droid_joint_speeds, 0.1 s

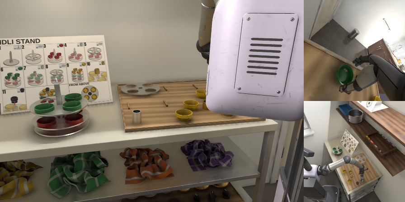R joints 150 55 -59 86 137 52 -45, 98 -607 59, 0 0 -100, -100 -8 0, 69, tips 13 -2 104, 20 80 105, 6 80 106, -8 34 55. Torso joints 796. Base. Camera 91 471 384, 28 -89 -35, -95 -30 0

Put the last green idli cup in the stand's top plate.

[-0.09, 0.10, 0.10, -0.04, -0.07, -0.03, 0.09, 0.15, 0.000, 0.000, 0.000, 0.000, 0.000, 0.000, 0.000, 0.000, 0.000, 0.000, 0.000, 0.000, 0.000, 0.000, 0.000, 0.00]
